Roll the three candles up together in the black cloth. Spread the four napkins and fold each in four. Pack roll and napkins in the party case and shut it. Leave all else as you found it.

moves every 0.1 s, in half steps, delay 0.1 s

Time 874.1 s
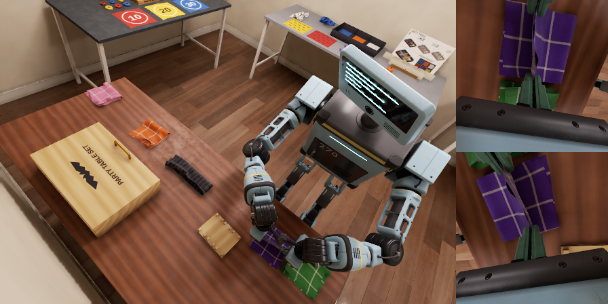C550 R585736344528596500437519425002e573696419 L607738331496596528564481575002e684697327

hold
hold
hold
R498502499501500498500 L498502499501500498500
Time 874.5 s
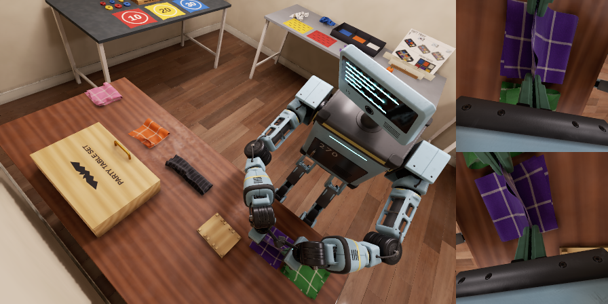C550 R584737343529596502437520425002e573696419 L606738331497596529564479574002e683697327

L498504499
R498504496504500498500 L497506498502500497500
R496508495504500498500 L496508495502500497500
R495510494505500496500 L495510494505500496500
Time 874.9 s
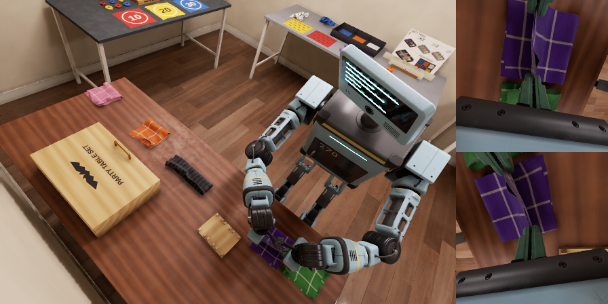C550 R584738343530595504437523426002e575695417 L606739330499595531563477574002e681696328

R493512493505502496500 L496514492505498496500
R494512491506502495500 L494514491505500496500
R493514493506500495500 L494514491504500493500
R494512491505500496500 L494514491504500493500
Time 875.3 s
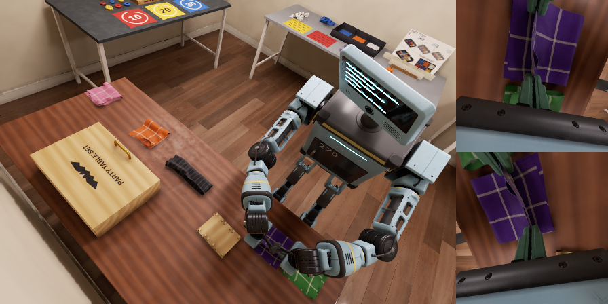C550 R583741341534594508438528427002e577693414 L605742328502594534562472573002e679695329

R493512493505500496500 L495514494505500496500
R495510494505500496500 L495510494505500496500
R495508494504500498500 L496508495
R496506495503500499500 L498506496501500498500
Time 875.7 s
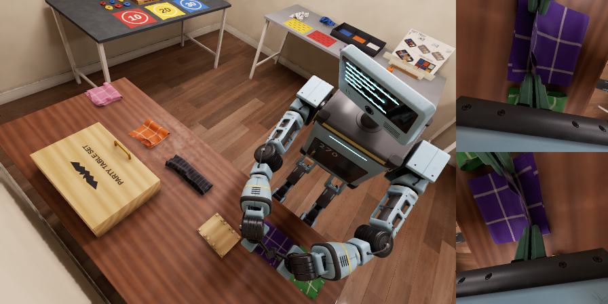C550 R582743340537592511439533428002e582688409 L603744327505592538561467572002e674693332

L499506497501498498500
R500500500501500498500 L498502499501500498500
hold
hold
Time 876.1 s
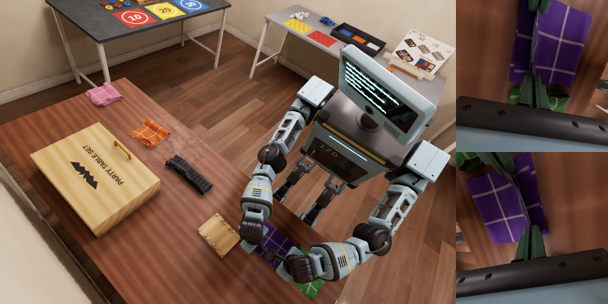C550 R581744339538592512439535428002e584686406 L603745327506592539561466572002e672692333

hold
R498500499500500500522 L501500498500500500522
L499500497
R499500497
R498500496499500502500 L497500498
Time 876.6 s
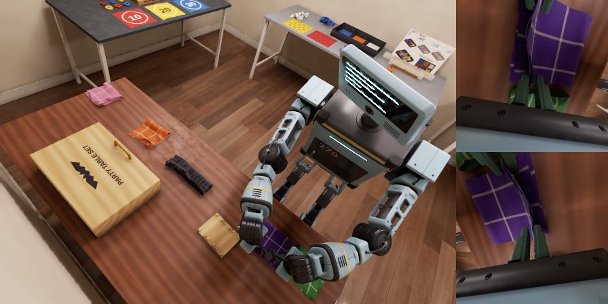C550 R581744339538592512439535428016e585685405 L603745326506592539561466572018e672692333

R498500496 L498500496
R498500496499500502500 L496500495499500502500
R497500493 L496500495
R496500495499500502500 L498500496
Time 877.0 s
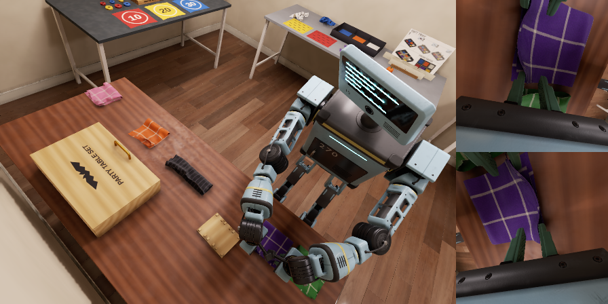C550 R581744339537592512439534428024e586684404 L603745325506592538561466572024e671691333

R498500496 L498500496
R497502498 L498500496
L497498498499500502500
R498500499 L499500497
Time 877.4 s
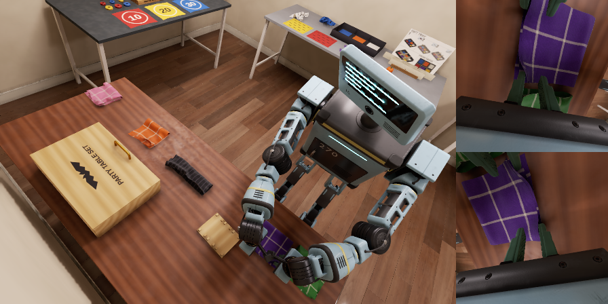C550 R580744338537592511439533428024e588681402 L602745325505592538561467572024e670691334

hold
hold
hold
hold
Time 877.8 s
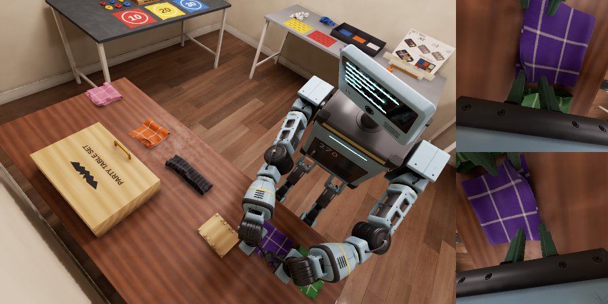C550 R580744337536592511439533428024e589680402 L602745324505592538561467572024e670691333

R499500497496500502500 L498500499499500502500
R497500493495500504500 L496498495496500502500
R491500492492500504500 L492498490492500504500
R491494484490500508500 L488496485490500508500
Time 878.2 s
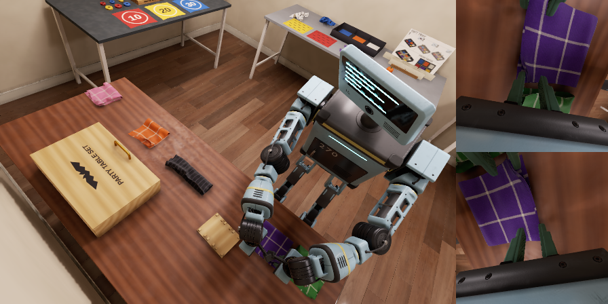C550 R580744336535593509438530427024e587683404 L601745324504593536562470573024e671691333

R488494485489500509500 L488494482489500509500
R490488483486500510500 L487488484488500511500
R489486488488500511500 L488484485488500511500
R494482491489500509500 L492480490488500511500
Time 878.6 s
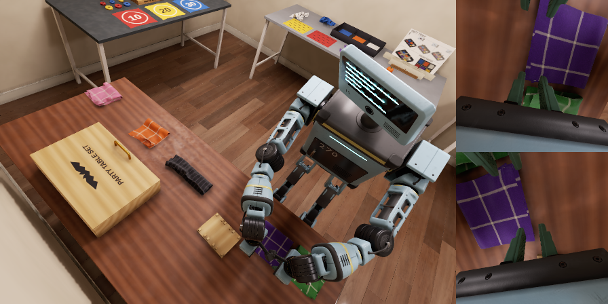C550 R577741333527596499436517425024e581687408 L598743320496596527564482575024e673691331

R499478494490500508500 L496478495489500509500
R501478498491500506500 L498478499493500507500
R503478502494500505500 L501478503494500505500
R505480506495500504500 L504478505495500504500
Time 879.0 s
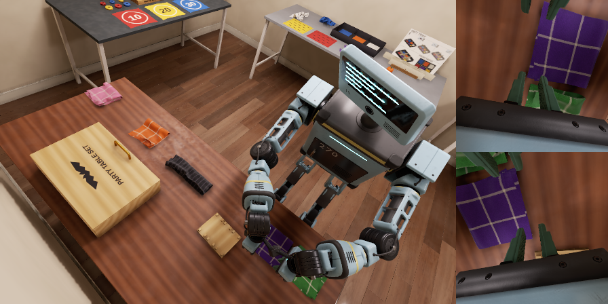C550 R577737332521597493435509424024e577689413 L598738319490598520564491576024e677691328

R509478508495500504500 L507478507498500503500e518496488
R509478511 L507478507498500503500
R509478511496498502500 L507478507495500504500
R510480510496498502500 L507480507
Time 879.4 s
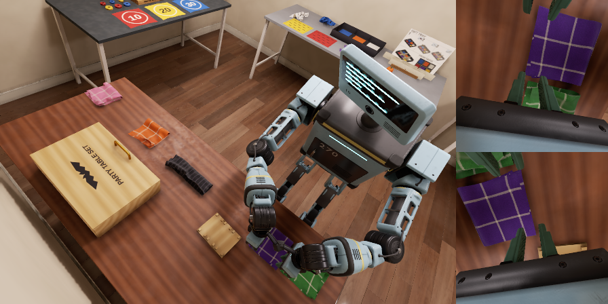C550 R578732334519598490435505424024e574690416 L599734320488598517565495576024e680691326

R509480511496500502500 L506478509498500503500
R508480510498500503500e485498514 L506478509498500503500
R507482507498500503500 L507482507496500502500
R505484506 L505484506496500502500
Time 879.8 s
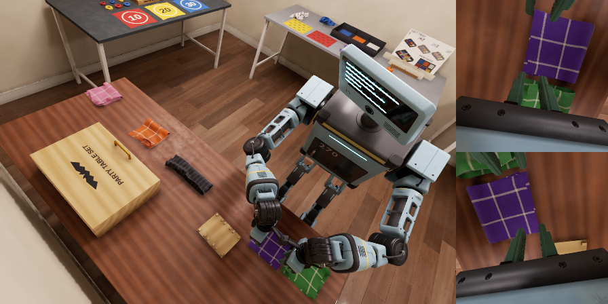C550 R580728336517598487435501424024e571691419 L600729322485598515564498576024e683691324

R505490506497500501500 L502488504
R503494502 L502494501
hold
R500498500
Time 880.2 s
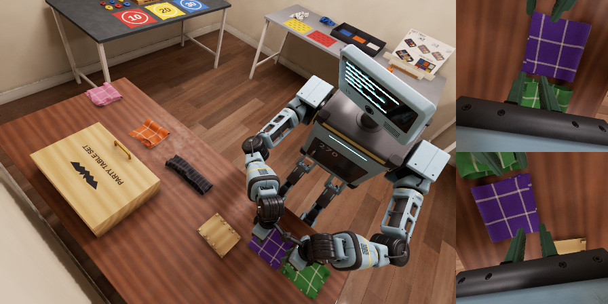C550 R581726337516598486435500424024e570691420 L601727323485598513564500576024e684691324

L500500500
hold
R499500502500500500516 L502500501499500502516
R501498506498500503500 L507498500
R502494511497500508500 L516494498498500503500
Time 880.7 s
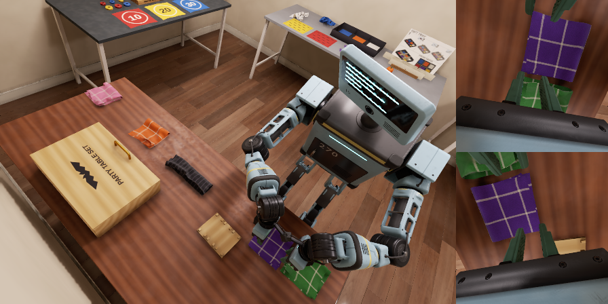C550 R581726338516598486435499424033e570691420 L601727323484598513565500576035e684691324

R504488522495502511500 L527488496493500507500
R506482531490502515500 L539484495490500510500
R506478541488502518500 L549480495489500512500
R507476546487502523500 L557478495489502512500
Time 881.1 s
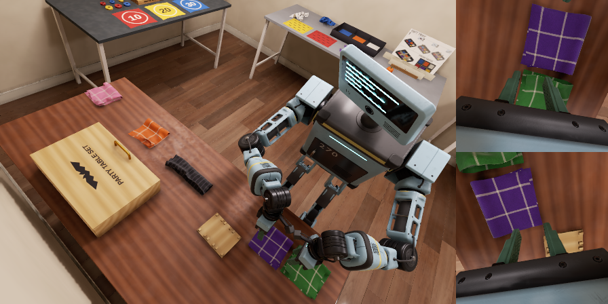C550 R582722344504598478435486425040e565694428 L610723322477597506564510576040e696693319

R506474548486502524500 L559478494488502514500
R506472548487502523500 L561476493488500514500
R506472548487502523500e474490535 L558476493487500513500
R505472549487502523500e468472536 L558476493487502513500
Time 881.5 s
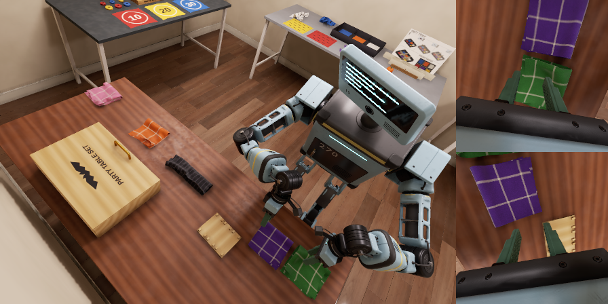C550 R583716353488594469437469429040e561695434 L621719321468595499563522574040e708695317

R504470548487502523500e469466532 L559476494488502514500
R505470547487502523500e471460529 L558474493488500514500e581488495
R505476542488502521500e480470523 L552480494489500512500
R505478535490502518500e484470516 L542480495490500510500
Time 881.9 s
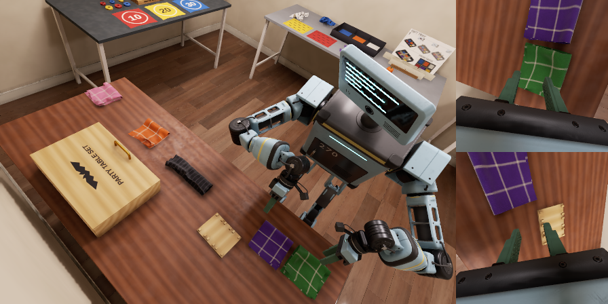C550 R584710364471587460443450434040e554689442 L634713319458590490560536571040e725694315

R504486527494502513500e487472508 L531490497493500507500
R502488516497502508500e489476505 L519492496
R500496507 L508496498499500502500
R499498502499500502500 L503498499
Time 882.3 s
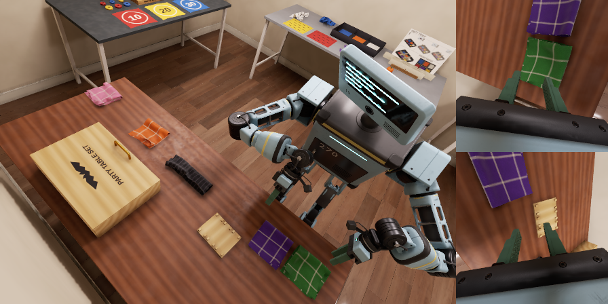C550 R584707369463582456447443437040e551682444 L640711319454587485558543569040e736692315

R500502500500500500500 L500502500
hold
R500500500
B500499500
B501497500
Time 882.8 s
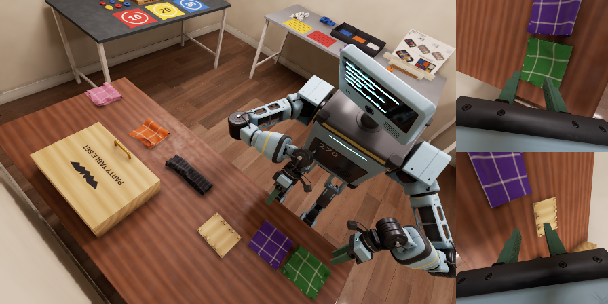C550 R584707369463582456447443437040e551683445 L640711319454587485558542569040e736692315

B502494500
B502492500
B503490500
B504488500
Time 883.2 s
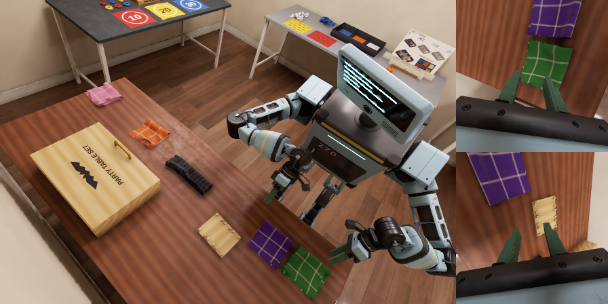C550 R582707370463582456447443437040e549683446 L638711319454587485558542569040e734692316

B504485500
B505483500
B506481500
B506479500
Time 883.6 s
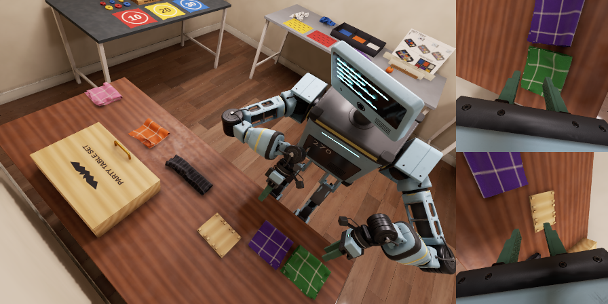C550 R575707373463582456447443437040e541683449 L631711323454587485558543569040e726692320

B506477500
B507476500
B508474499
B508472499
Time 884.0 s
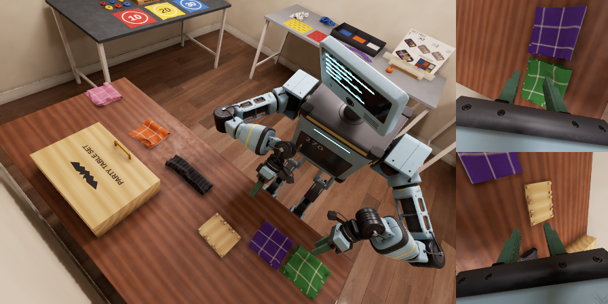C550 R567707377463582456447443437040e534683452 L623711326454587485558542569040e719692323

B509470500
B509468500
B510467500
B510466500
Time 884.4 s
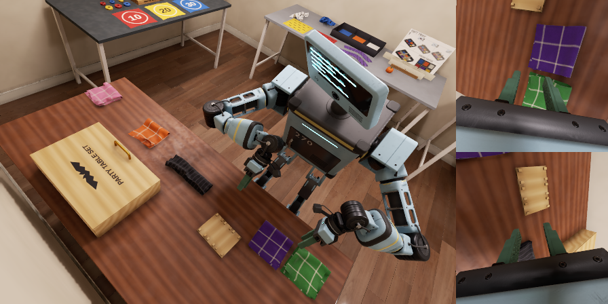C550 R555707382463582456447443437040e521683458 L610711332454587485558542569040e706692329

B510465500
B510464500
B511462500
B511462500
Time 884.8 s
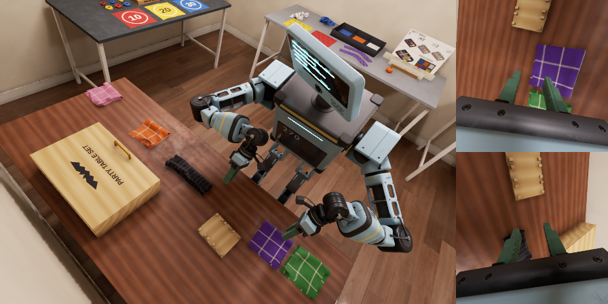C550 R538707390463582456447443437040e503683466 L594711339454587485558542569040e688692337

B512461499
B512461499
B512460500
B511460500
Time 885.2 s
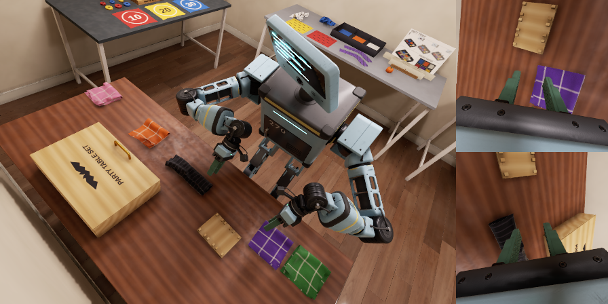C550 R522707397463582457447443438040e487683474 L577711347454587486558542569040e671692344

B511459500
B512459500
B512460500
B512460499
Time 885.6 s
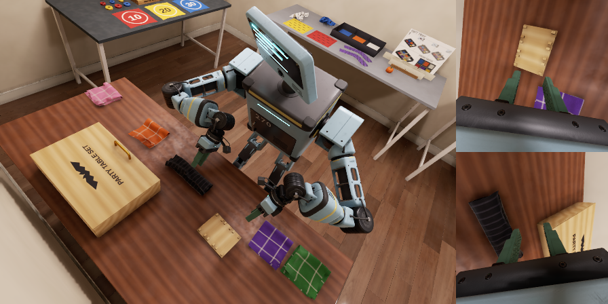C550 R507707404463582456447443438040e474683480 L563711354454587485558543569040e659692350

B512460499
B511460500
B511461500
B511462500
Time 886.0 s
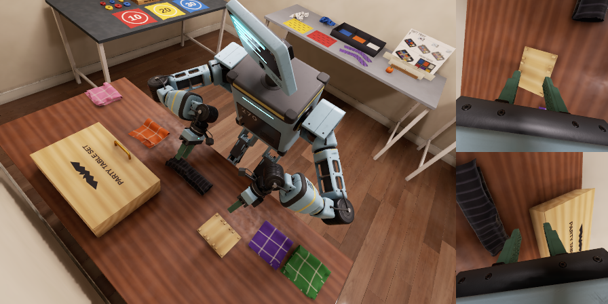C550 R491707411463582457447443438040e458683487 L546711361454587486559542569040e642692357

B511463500
B511464500
B510465500
B510466500
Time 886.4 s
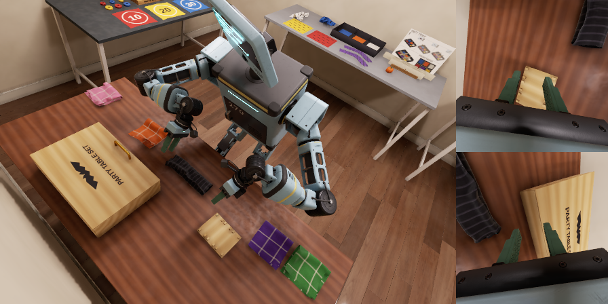C550 R473707419463582457447443438040e439683496 L529711369454587486559542569040e623692366

B510467500
B509469499
B508471499
B508473500
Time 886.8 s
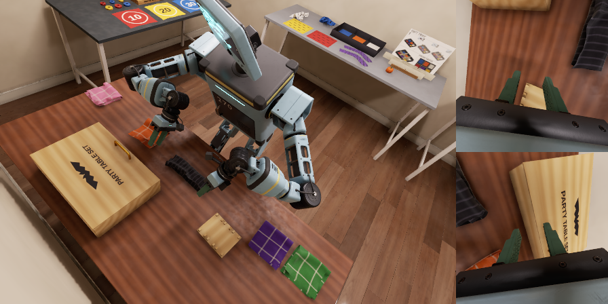C550 R460707426463582457447443438040e426683502 L515711375454587486559542569040e610692372

B508474500
B507475500
B506477500
B506479500
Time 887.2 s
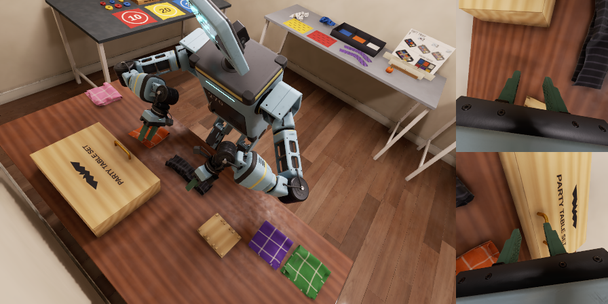C550 R449707430463582457447443438040e415683507 L504711380454587486559542569040e600692377

B506482500
B505484500
B504486500
B503488500
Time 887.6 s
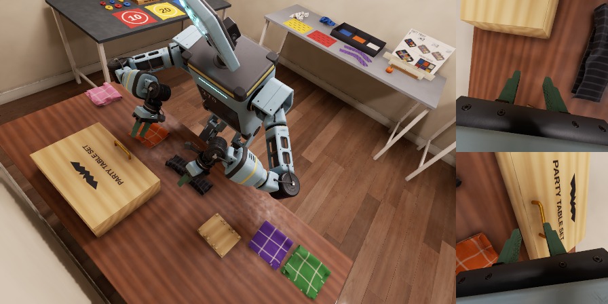C550 R442707434463582457447443438040e409683510 L497711383454587486559542569040e593692380

B503490500
B502492500
B502494500
hold
